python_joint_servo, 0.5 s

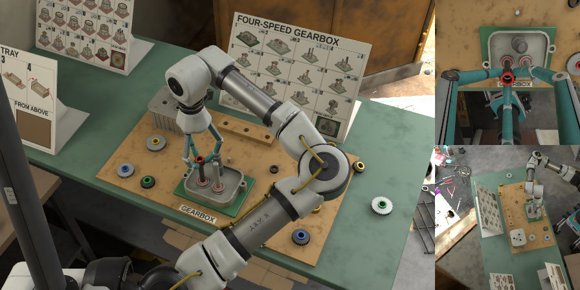R joints 140 58 -102 106 -70 100 12, 521 -237 139, 0 0 -100, -82 -57 0, 20, tips 0 -16 198, 13 8 198, -15 9 199. Torso joints 140. Base. Camera -278 -378 1157, 64 7 -77, 3 -100 -7
arm.servo_j([2.436, 1.015, -1.786, 1.842, -1.224, 1.750, 0.217])
arm.gripper.move(0.020)
arm.move_thumb(0.000, -0.016, 0.198)
arm.move_index(0.013, 0.008, 0.198)
arm.move_middle(-0.015, 0.009, 0.199)
torso.move(0.140)
base.move(0.000, 0.000, 0.000)

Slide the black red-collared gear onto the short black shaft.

arm.servo_j([2.345, 1.048, -1.811, 1.906, -1.303, 1.658, 0.233])
arm.gripper.move(0.005)
arm.move_thumb(0.000, 0.001, 0.193)
arm.move_index(-0.007, -0.004, 0.189)
arm.move_middle(0.008, -0.006, 0.189)
